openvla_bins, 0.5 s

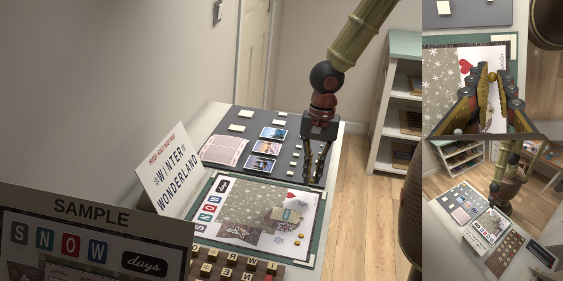R 270 94 1274, -3 89 46, 95 16 -25, 12. Base. Camera 729, 4 -89 -45

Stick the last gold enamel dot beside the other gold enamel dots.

99 169 51 128 128 128 16 128 128 128
